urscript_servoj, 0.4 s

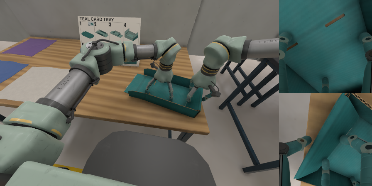R joints 116 33 -126 102 -95 80 140, 499 -194 850, 0 -2 -100, 25 97 -2, 66, tips 0 -41 147, 37 21 147, -34 20 147. L joints 91 5 -95 71 -120 103 19, 548 -28 815, 0 0 -100, 97 -26 0, 142, tips 0 82 147, 71 -41 147, -71 -41 147. Torso joints 240. Base. Head 10 48. Camera 101 13 1274, 65 12 -75, 18 -98 0
servoj([2.0228, 0.5723, -2.1911, 1.7751, -1.6514, 1.3886, 2.4471]) # right
rq_move(137) # right
set_thumb([0.000, -0.041, 0.147]) # right
set_index([0.037, 0.021, 0.147]) # right
set_middle([-0.034, 0.020, 0.147]) # right
servoj([1.5921, 0.0793, -1.6550, 1.2412, -2.0922, 1.8058, 0.3347]) # left
rq_move(0) # left
set_thumb([0.000, 0.082, 0.147]) # left
set_index([0.071, -0.041, 0.147]) # left
set_middle([-0.071, -0.041, 0.147]) # left
set_torso([0.240])
set_base([0.000, 0.000, 0.0000])
set_head([0.1818, 0.8436])

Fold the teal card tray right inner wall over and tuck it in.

servoj([2.0148, 0.5736, -2.1812, 1.7661, -1.6447, 1.3807, 2.4432]) # right
rq_move(142) # right
set_index([0.033, 0.019, 0.146]) # right
servoj([1.5729, 0.0819, -1.6594, 1.2416, -2.0995, 1.7902, 0.3386]) # left
rq_move(16) # left
set_thumb([0.000, 0.077, 0.148]) # left
set_index([0.066, -0.035, 0.149]) # left
set_middle([-0.064, -0.038, 0.150]) # left
